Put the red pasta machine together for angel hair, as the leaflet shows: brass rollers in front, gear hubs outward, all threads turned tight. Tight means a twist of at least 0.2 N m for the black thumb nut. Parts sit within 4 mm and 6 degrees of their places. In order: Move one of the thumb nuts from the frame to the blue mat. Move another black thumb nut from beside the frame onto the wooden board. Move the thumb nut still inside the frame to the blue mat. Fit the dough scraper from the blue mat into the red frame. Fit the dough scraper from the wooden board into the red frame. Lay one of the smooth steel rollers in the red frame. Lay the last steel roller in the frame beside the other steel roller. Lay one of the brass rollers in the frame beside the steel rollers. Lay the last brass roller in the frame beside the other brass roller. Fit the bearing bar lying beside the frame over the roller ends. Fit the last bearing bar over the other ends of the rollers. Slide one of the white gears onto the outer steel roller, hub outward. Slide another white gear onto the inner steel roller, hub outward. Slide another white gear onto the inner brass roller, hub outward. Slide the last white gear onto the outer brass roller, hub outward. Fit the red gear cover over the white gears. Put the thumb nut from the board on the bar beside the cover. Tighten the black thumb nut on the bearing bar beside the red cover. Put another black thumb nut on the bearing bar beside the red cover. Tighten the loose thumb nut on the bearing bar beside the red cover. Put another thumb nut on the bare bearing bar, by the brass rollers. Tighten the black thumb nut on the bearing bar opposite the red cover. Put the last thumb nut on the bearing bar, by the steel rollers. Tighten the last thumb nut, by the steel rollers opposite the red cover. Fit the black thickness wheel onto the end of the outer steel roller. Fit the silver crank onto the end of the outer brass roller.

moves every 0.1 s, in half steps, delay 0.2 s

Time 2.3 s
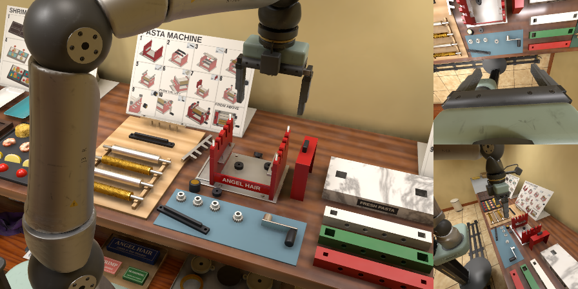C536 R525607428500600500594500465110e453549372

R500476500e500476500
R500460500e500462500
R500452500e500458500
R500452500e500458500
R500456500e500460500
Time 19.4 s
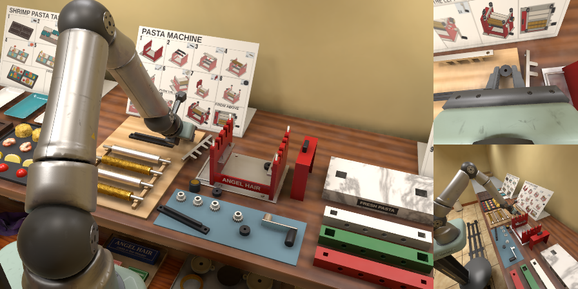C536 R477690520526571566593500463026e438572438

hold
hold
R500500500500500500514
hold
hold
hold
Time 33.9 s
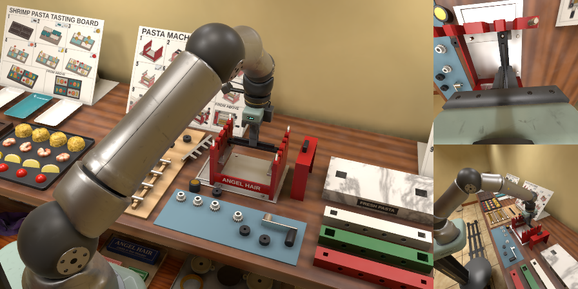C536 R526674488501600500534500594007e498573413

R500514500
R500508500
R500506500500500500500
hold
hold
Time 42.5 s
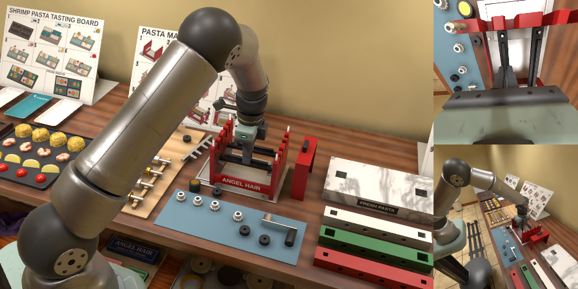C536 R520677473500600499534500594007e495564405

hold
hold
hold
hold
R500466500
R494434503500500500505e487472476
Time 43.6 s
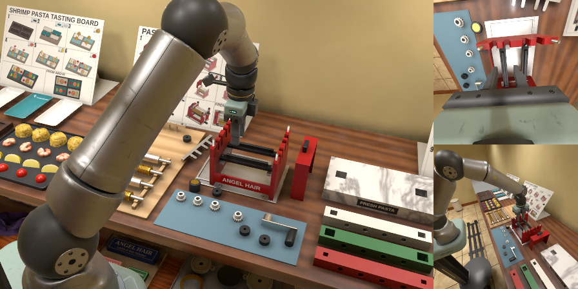C536 R511660479500600500534500594034e490558403

R390498555501500501503
R388516543
R386534530
R389550516
R391560504
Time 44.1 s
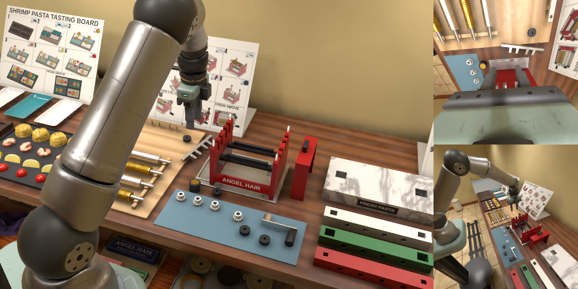C536 R481660493500600500534500594042e478557413

R395564500
R400562501
R419550501
R442534500
R470518499
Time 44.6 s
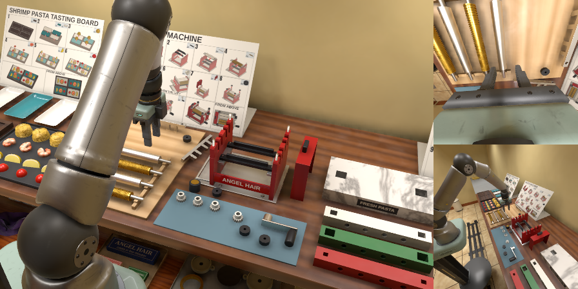C536 R452677494500600500534500594042e467561424

R490506499
hold
hold
R490512507500502500500
R479524513500506500500
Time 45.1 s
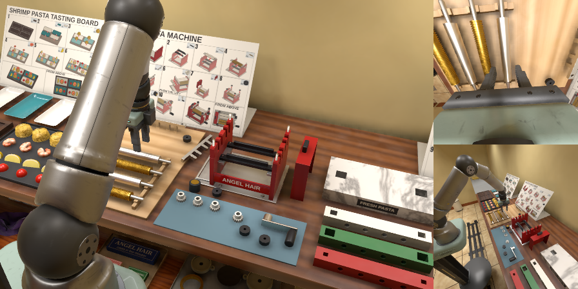C536 R446680494500600500534500594042e463563427

R476532516500508500500
R482534513500508500500
R490534504
R496528502
R500516500
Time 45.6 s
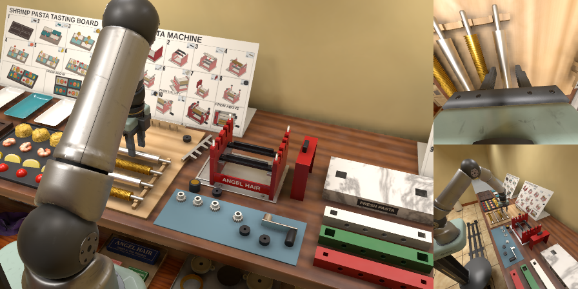C536 R441688497500600500539500592042e460568432

hold
hold
R500500500500500500460
R500500500500500500460
R500500500500500500467
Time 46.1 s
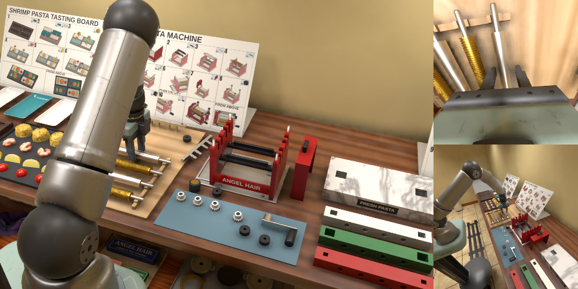C536 R441690497500600500539500592042e460570434

hold
hold
hold
R506470503
R514440502
R541422503504502498500
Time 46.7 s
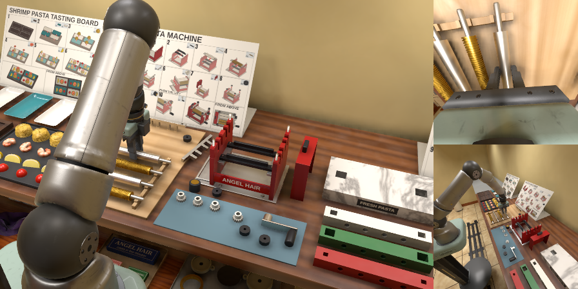C536 R441691497500600500538501593024e460570434

R566418497506500497500
R586420494507500498500
R592424493508498497500e540464444
R593430495507498496500
R593430495507498496500
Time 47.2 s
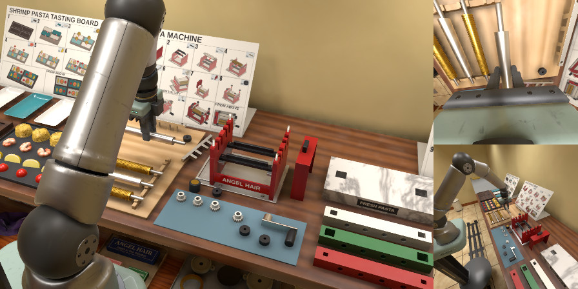C536 R455671496501600504539496592024e465559422

R597436493508498497500
R604448492508498497500
R610468491508498497500
R613486491510498496500
R614504493510498496500
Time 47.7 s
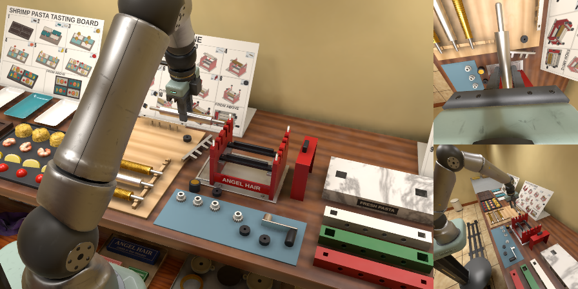C536 R482654495504599511536488592024e474552409

R614518493510498496500
R612526493510498496500
R606522493508498497500
R583516494507500498500
R559512496506500497500
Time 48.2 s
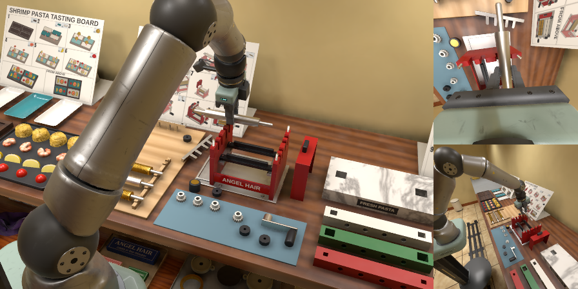C536 R513656493507598520534478592024e487557404

R528504496
R507500498
R500498500
hold
R500500500
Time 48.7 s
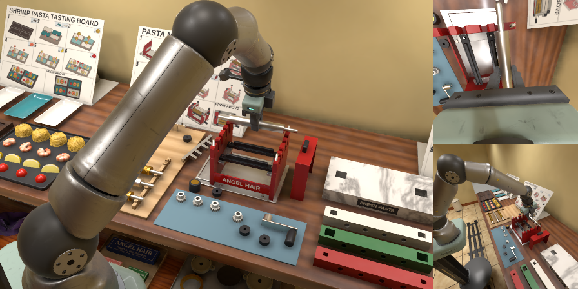C536 R527660492509597524533475591024e494561403

R499510499
R499520499
R499528499503502500500
R499530499
R500530500500500500500
R500528500
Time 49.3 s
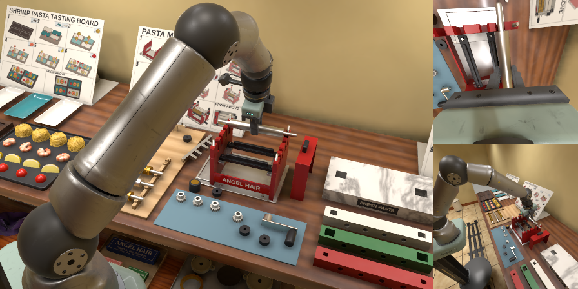C536 R527664492509597525533474591024e494562404

R500522500
R499512499
R499506499
hold
hold
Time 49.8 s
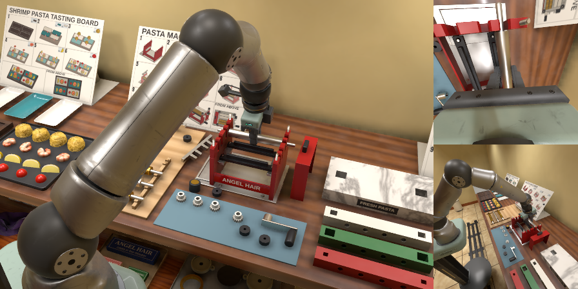C536 R527671492508597525534474591024e496565406

R500500500
R500500500499500499510
R500500500499500499506
hold
hold
hold
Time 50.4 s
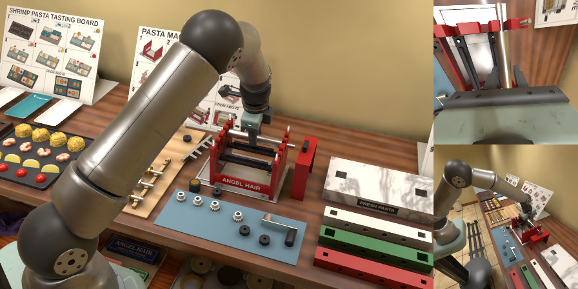C536 R527671492508597524534474591030e496565406

hold
R498470493
R491440486500500500503
R466428487499500501500
R439434495496500502500
R407460500492500503503
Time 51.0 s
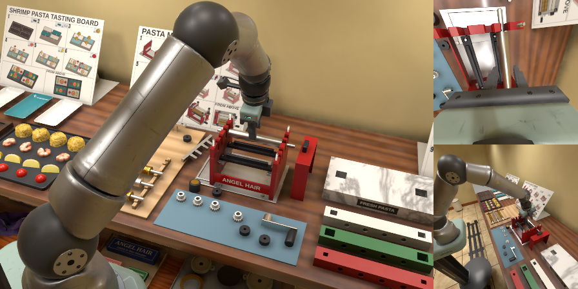C536 R525662490509597524534474591033e494561403

R383486502490500504506
R374500502490500504500
R373502498489500503500
R374510491489500503500
R378522483490500504503
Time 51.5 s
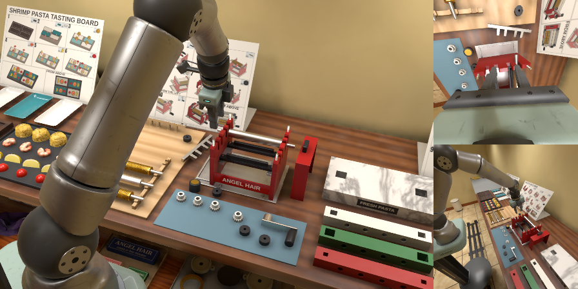C536 R496655489506598517534482592039e480552403

R385536470490500504500
R390546462492500503500
R396554456492500503500e474500516
R398558450490500504500
R401558450490500504500
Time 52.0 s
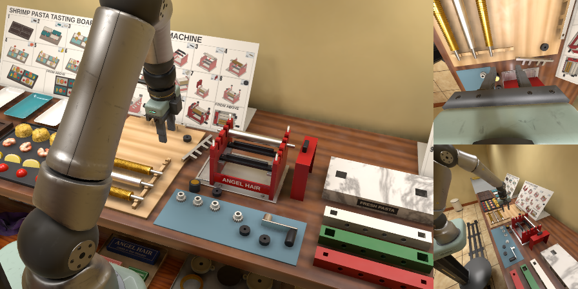C536 R464664482504600508535491593042e467548407

R404556453492500503500
R423546460494500503500
R445532470496500502500
R470516485
R490506496499500501500
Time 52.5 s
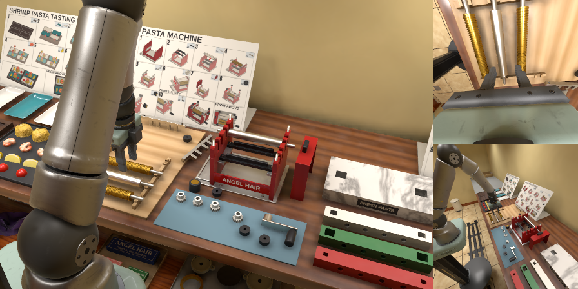C536 R439679469501600501535499594042e459550414

hold
hold
R480508506500498500500
R464516512
R454520514500498500500
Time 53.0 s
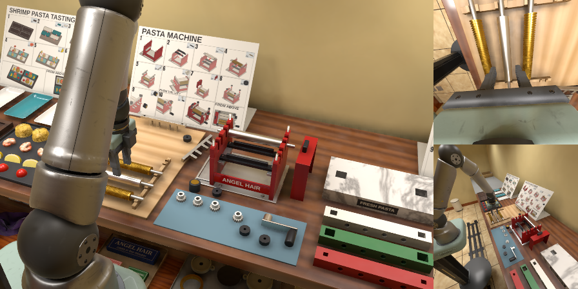C536 R437680468500600500535500594042e458551415

R454522514
R457524514500498500500
R464526512
R479530505
R493530502
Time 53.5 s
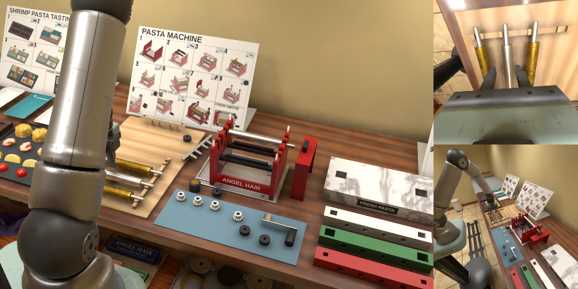C536 R424687472500600500533500594042e451556423

R499520501
hold
hold
R501500499500500500460
R500500500500500500460
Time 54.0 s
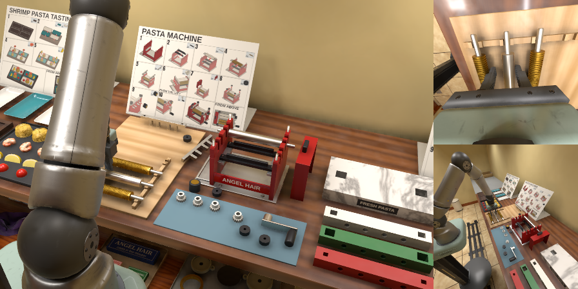C536 R423692472500600500533500594042e449559427

R498500496500500500471
hold
hold
hold
hold
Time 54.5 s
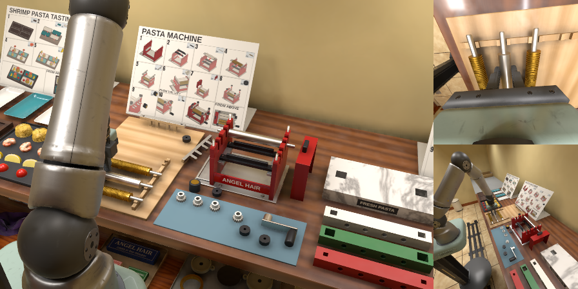C536 R423692473500600501533499594024e449559427

hold
hold
hold
R500472497
R504440498
R521410501504500498500
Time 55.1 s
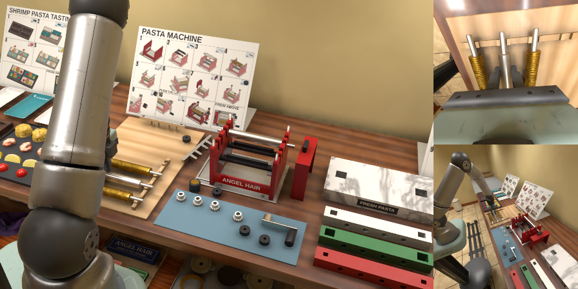C536 R423691473500600501533499594024e449559427

R534398505508498497500
R547392506510498496500
R554396507511500494500
R570408511515502493500
R585422512518500492500
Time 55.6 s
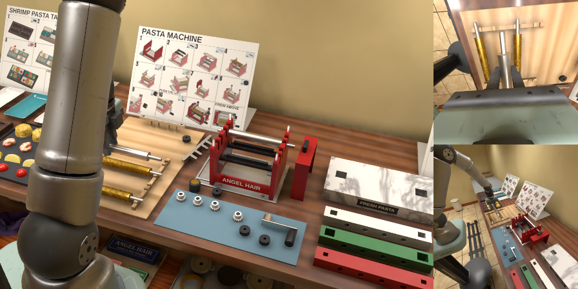C536 R431666473502600507533493594024e453546410

R601446513522500491500
R611468514525502491500
R615484515527500489500
R619492517528500488500
R619494517528502488500
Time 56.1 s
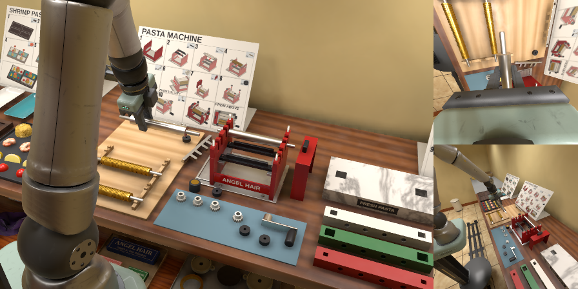C536 R457650477509596528532471590024e454538391

R619496514527502489500
R619496514527500489500
R619496514528500488500
R618502515528502488500
R616512514527502489500
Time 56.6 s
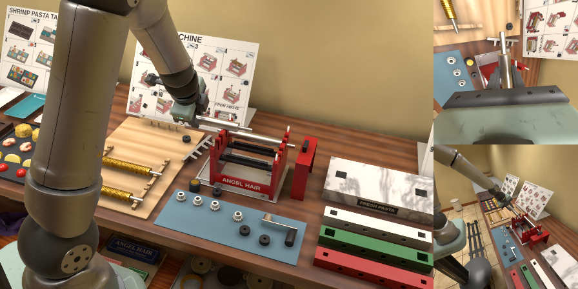C536 R490649482518584551528446579024e461538388

R611526514525500491500
R601536510522500491500
R577536509518502492500
R552530506514502494500
R527516504
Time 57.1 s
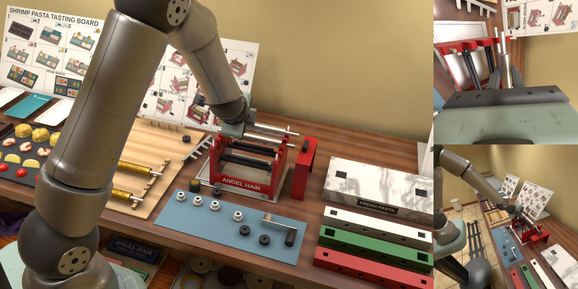C536 R520656485524568569523427564024e476545394

hold
hold
hold
R470490505493500502500
R438478510485500505500
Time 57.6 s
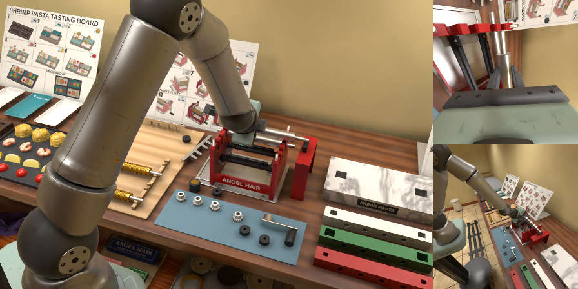C536 R525659486526565572522424561024e480549398

R410468514478500506500
R394466515475498509500
R387462517472498509500
R384464517471500511500
R380476519471500511500
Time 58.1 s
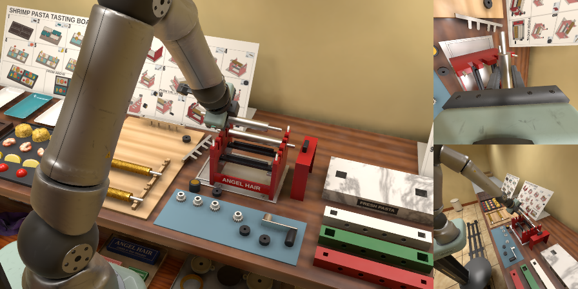C536 R504653489521578559527437573024e470543395

R382494517471498511500
R384520517471498511500
R389546516473498511500
R397566515475498509500
R406574512476500508500
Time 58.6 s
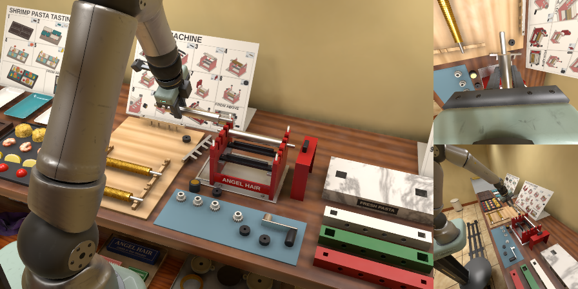C536 R472652493512593535531463588024e462542399

R408578512478500509500
R408580512478500509500
R411578512479500508500
R415574511479498508500
R432560507483498506500
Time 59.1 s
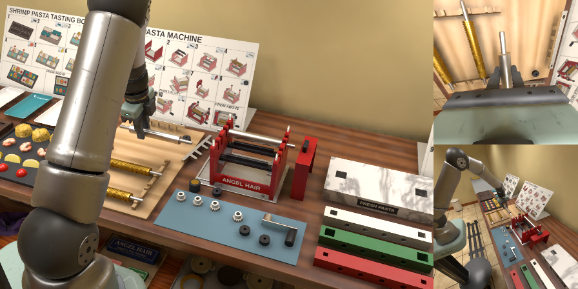C536 R446674497503599513533487593024e459555420

R453546505489500503500
R475534503
R490526502499500501500
R499522499
R501520499
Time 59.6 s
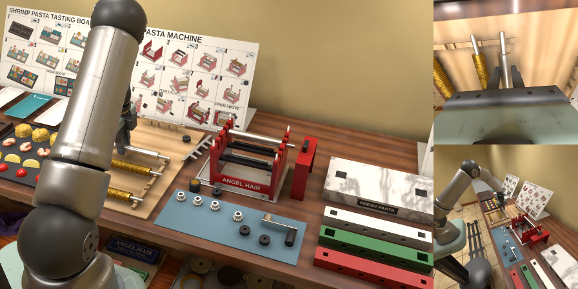C536 R432688499499600501533499594024e455569434

R500512500499500499500
hold
hold
hold
R500504500501500501514
hold
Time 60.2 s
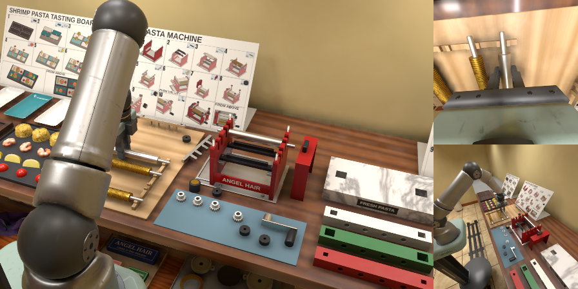C536 R432692499499600500533500594024e454571436

hold
hold
R504500498
R517498494499500499500
R532494489
R538492486
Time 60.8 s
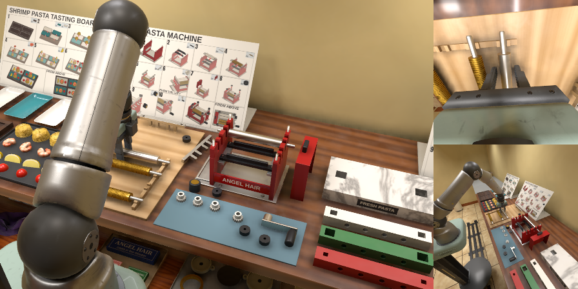C536 R432692499499600501533499594038e455571436

R536494488499500499500
R522496494
hold
hold
hold
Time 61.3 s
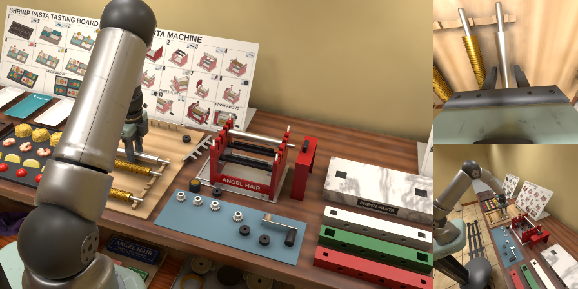C536 R440691496500600500533500594038e459569434

R499500499
R499498499501502499462
R497498500
R497500500500500500500
hold
hold
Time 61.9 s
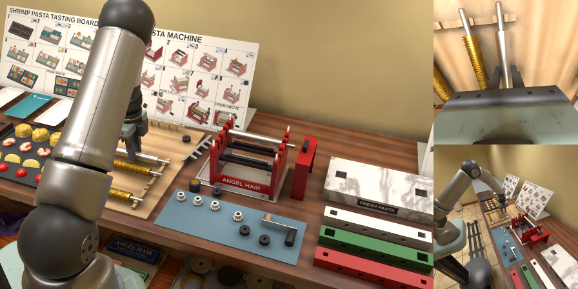C536 R440690496501600500534499594024e458569433

hold
R503472500
R511444500503500500500
R538424495511500497500
R568418493520500494500
R585418489522500491500
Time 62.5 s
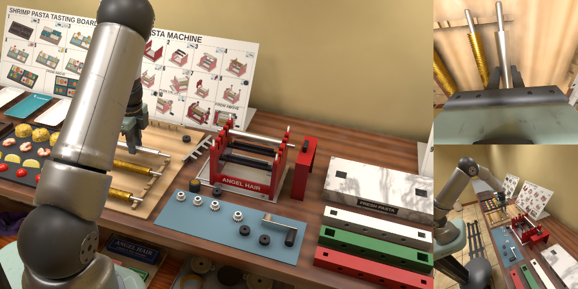C536 R442683495501600502534498594024e459565430

R590424489524500489500
R593428489525500491500
R594428488525500491500
R597434488527500489500
R603446487528502488500
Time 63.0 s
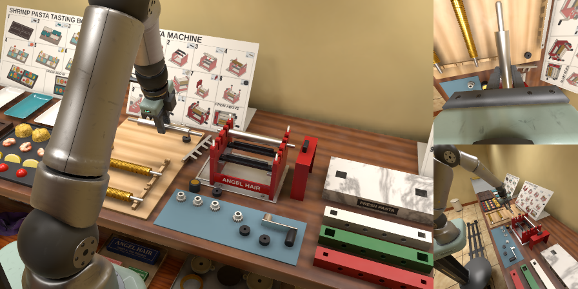C536 R466662493509596525532473591024e462549410

R610466486531502488500
R613486486532500489500
R613504486532500489500
R613518486531500488500
R610524486531500488500
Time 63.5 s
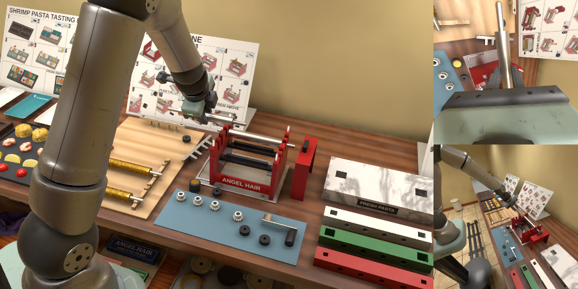C536 R496652490519584551529446579024e466542395

R601524486529500489500
R582518487522500491500
R559512490515502493500
R531506496510502496500
hold
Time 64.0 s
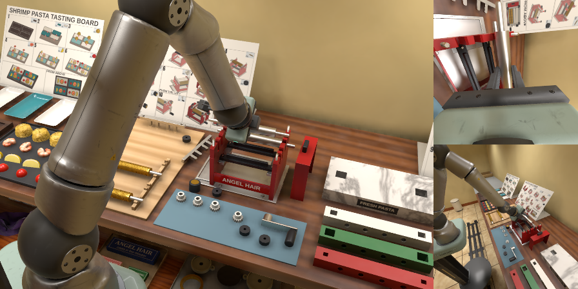C536 R522658486525566570522425563024e476547398

hold
hold
R500512500501498501500
R500524500
R501530501
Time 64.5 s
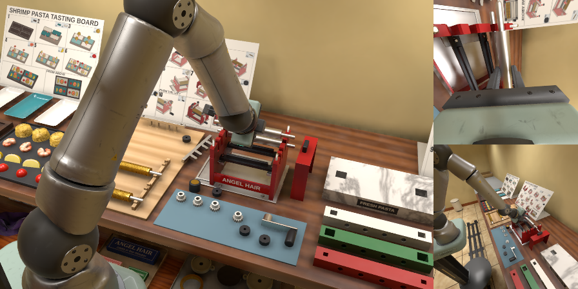C536 R525659486527564572522423560024e478549399

R499530501
R499532499
R499530499
R500522500500498500500
R500516500
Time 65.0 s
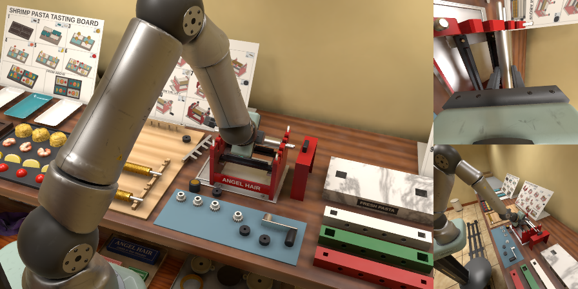C536 R525668486526564572522423560024e481553405

hold
R499502499
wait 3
R500502500499500501510
R500502500499500501506
hold
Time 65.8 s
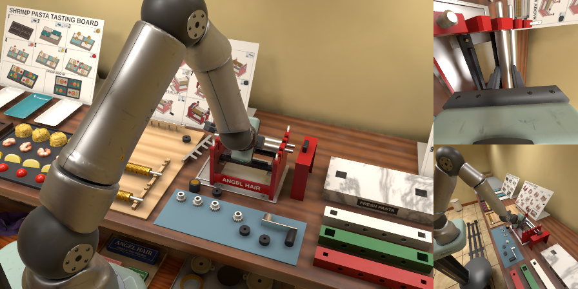C536 R525671486526564573522423560024e482555407

hold
hold
hold
hold
hold
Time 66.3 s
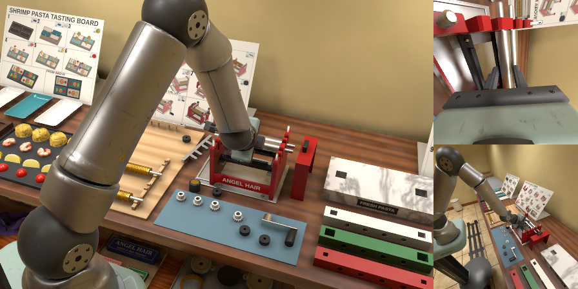C536 R525671486525564572522423560030e482555407

hold
R492480482
R482458464
R464436471493500502503
R445430494485498505506
R420442515478498509500
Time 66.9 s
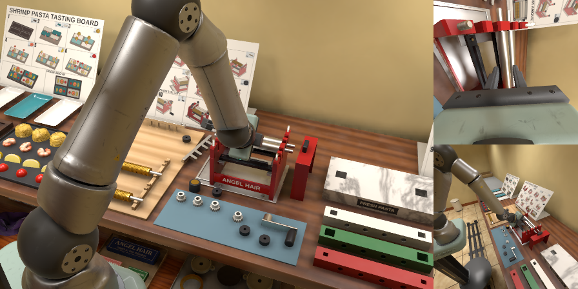C536 R522665481525565572522424561030e480551402

R400460527471500511503
R392470535466500512500
R386476533466500512500
R386494521466500512500
R379516514465500514503
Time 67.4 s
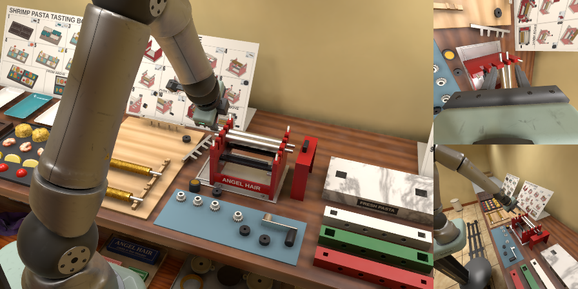C536 R497651486519583553528444578039e469542391

R385540502466500512500
R395556489468500511500
R399568481471500511500
R403576477473500511500
R407576476473500511500
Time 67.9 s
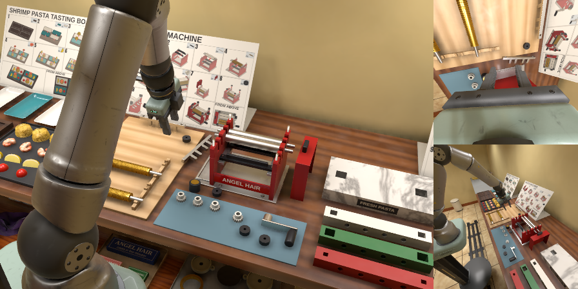C536 R466660487509596525533474591042e467545401

R412570477473500511500
R429556482479500508500
R449540487486500506500
R472520492
R491506497497500500500
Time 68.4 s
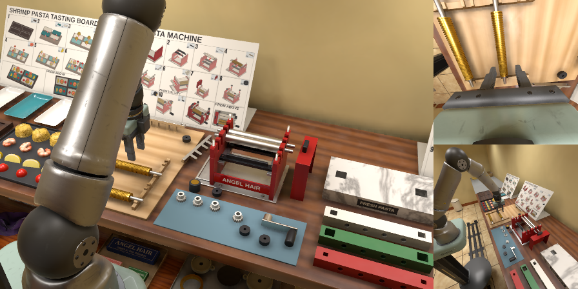C536 R443679481501600502534498594042e465555418

hold
hold
R483520509501500501500
R468540516
R475548512
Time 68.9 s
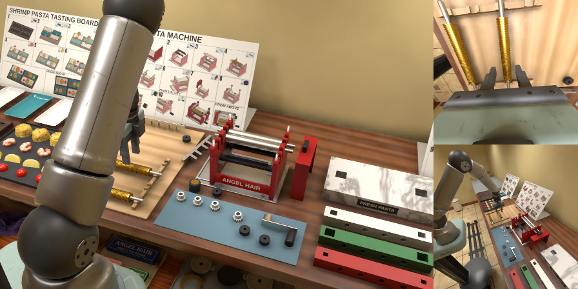C536 R441681480500600500534500594042e464557421

R490542504
R499526501
hold
hold
R500498500500500500460
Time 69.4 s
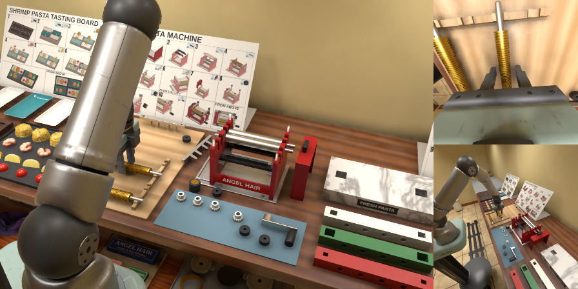C536 R436691483500600500534500594042e462564428

R500500500500500500460
R500500500500500500466
hold
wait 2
R503470500
R513440501
